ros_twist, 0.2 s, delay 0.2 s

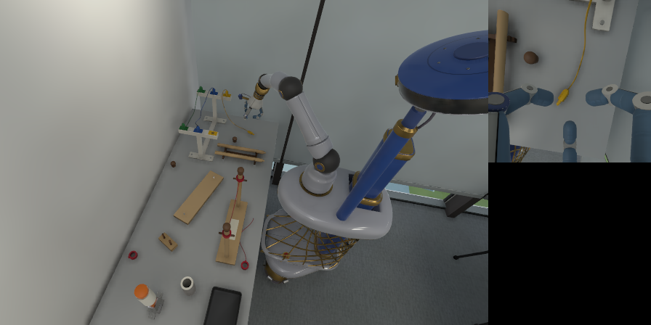R 464 -383 121, 28 7 -96, -33 -93 -16, 45, tips 0 -30 133, 26 15 133, -26 15 132. Base. Camera 304 786 1175, 9 -62 -78, -98 -20 5

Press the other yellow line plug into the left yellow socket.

twist: {linear: {x: -0.023, y: 0.009, z: -0.141}, angular: {x: -0.10, y: 0.33, z: 0.03}}
gripper: {position: 0.045}
thumb: {thumb_x: 0.000, thumb_y: 0.000, thumb_z: 0.000}
index: {index_x: 0.000, index_y: 0.000, index_z: 0.000}
middle: {middle_x: 0.000, middle_y: 0.000, middle_z: 0.000}
cmd_vel: {linear: {x: 0.000, y: 0.000}, angular: {z: 0.00}}
